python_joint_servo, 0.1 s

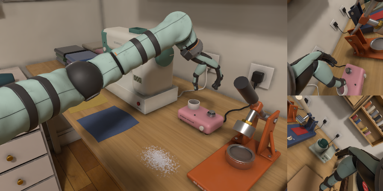R joints 70 97 -16 101 122 -106 62, 541 -396 285, 0 0 -100, 100 0 0, 81, tips 13 -10 103, 18 89 104, 3 90 105. L joints 93 45 -30 47 95 -91 12, 762 249 157, 0 0 -100, -87 49 0, 49, tips 12 -9 104, 18 -71 105, 3 -70 105. Torso joints 111. Camera 264 -78 419, 54 70 -46, 79 -62 -2
right.servo_j([1.217, 1.685, -0.275, 1.768, 2.132, -1.846, 1.074])
right.gripper.move(0.081)
right.move_thumb(0.013, -0.010, 0.103)
right.move_index(0.018, 0.089, 0.104)
right.move_middle(0.003, 0.090, 0.105)
left.servo_j([1.620, 0.788, -0.529, 0.829, 1.656, -1.584, 0.201])
left.gripper.move(0.049)
left.move_thumb(0.012, -0.009, 0.104)
left.move_index(0.018, -0.071, 0.105)
left.move_middle(0.003, -0.070, 0.105)
torso.move(0.111)

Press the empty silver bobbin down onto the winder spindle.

finish()
